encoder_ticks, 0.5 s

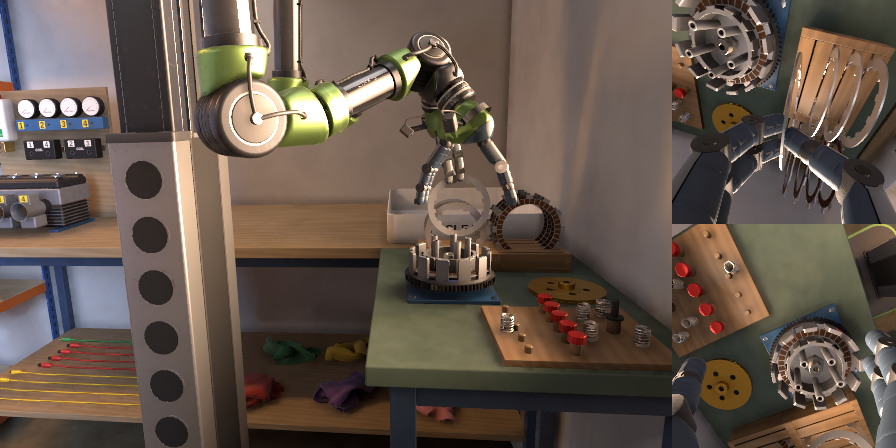R joints -40 -6 116 -38 -91 -130, 404 -52 1042, 0 -11 -99, -94 34 -4, 126, tips 0 -75 146, 12 74 147, -12 74 147. L joints -18 -11 125 -33 -113 -74, 407 161 1052, 23 -17 -96, -9 98 -20, 0, tips 0 7 144, 12 -6 146, -12 -6 147. Torso joints 810. Base. Camera 296 -873 1167, -13 97 -20, 99 12 -3
1590,1984,3373,1613,1017,573,126,0,-75,146,12,74,147,-12,74,147,1844,1923,3468,1667,768,1202,0,0,7,144,12,-6,146,-12,-6,147,810,0,0,2048

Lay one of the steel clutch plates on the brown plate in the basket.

1590,1985,3373,1613,1018,573,126,0,-75,146,12,74,147,-12,74,147,1910,1807,3543,1871,901,1414,0,0,-15,132,12,13,136,-12,14,136,811,0,0,2048
